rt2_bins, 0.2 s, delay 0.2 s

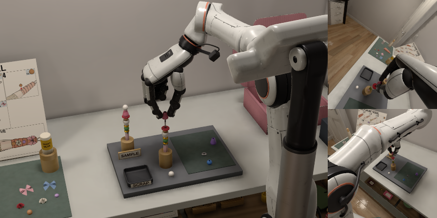R 574 -26 208, -1 0 -100, 42 91 -1, 2, tips 22 48 177, 23 81 178, 9 62 100, -14 58 89, -31 56 81. Camera -509 717 1016, 70 -48 -52, -58 -82 -3

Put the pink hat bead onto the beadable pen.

0 128 128 124 128 128 128 255 128 128 128 128 128 128 128 128 128 128 128 128 128 128 128
